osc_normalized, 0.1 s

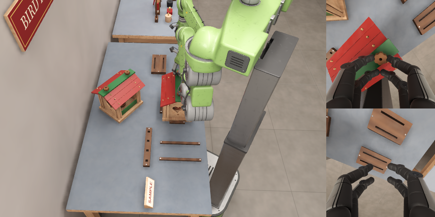R 476 -426 200, 0 0 -100, 84 -55 0, 32, tips 18 -24 146, 18 24 146, -18 24 147, -18 -24 146. L 315 -131 229, 0 0 -100, -21 -98 0, 25, tips 18 20 147, 18 -21 147, -18 -9 143, -18 7 143. Base. Camera -148 843 1254, 32 -54 -78, -85 -52 1

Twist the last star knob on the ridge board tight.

[0.000, 0.000, 0.000, 0.000, 0.000, 0.000, 0.49, 0.000, 0.000, 0.000, 0.000, 0.000, 0.000, 0.000, 0.000, 0.000, 0.000, 0.000, 0.000, 0.006, -0.025, -0.001, 0.001, 0.000, 0.342, 0.49, 0.000, 0.027, 0.001, 0.000, -0.025, 0.000, 0.000, -0.033, 0.006, 0.000, 0.039, 0.006, 0.000, 0.000, 0.000]
